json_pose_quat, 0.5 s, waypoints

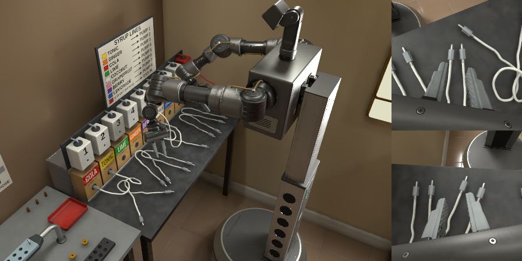R 482 -150 153, -53 -21 -82, -37 93 0, 29. L 484 294 143, -46 28 -85, 54 84 -1, 29. Camera -325 1288 1295, 41 -67 -62, -84 -53 1
{"right": {"position": [0.482, -0.150, 0.153], "rotation": [0.295, 0.180, -0.937, 0.055], "gripper": 0.029}, "left": {"position": [0.484, 0.294, 0.143], "rotation": [0.268, -0.269, -0.922, -0.071], "gripper": 0.029}}

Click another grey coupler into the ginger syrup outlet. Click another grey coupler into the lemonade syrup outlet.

{"right": {"position": [0.461, -0.169, 0.065], "rotation": [0.317, -0.092, -0.943, -0.030]}, "left": {"position": [0.480, 0.333, 0.066], "rotation": [0.292, -0.156, -0.943, -0.045]}}
